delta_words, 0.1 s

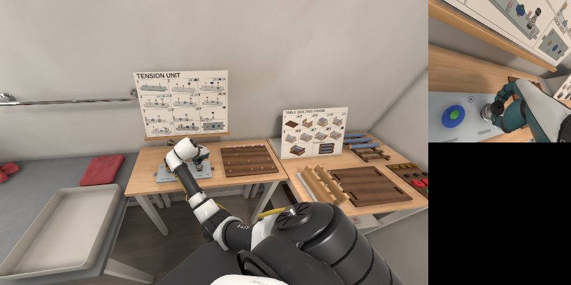R -76 597 506, -1 100 0, 43 0 90, 25, tips 15 26 124, 24 66 125, 7 65 125, -9 40 58, -21 40 52. Base. Head -37 41. Camera 1483, 1 67 74, 100 -1 0

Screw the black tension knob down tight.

R left 1 cw 24 tipright 1 close 15t502516495i499492498m500491497r500500500l500501499
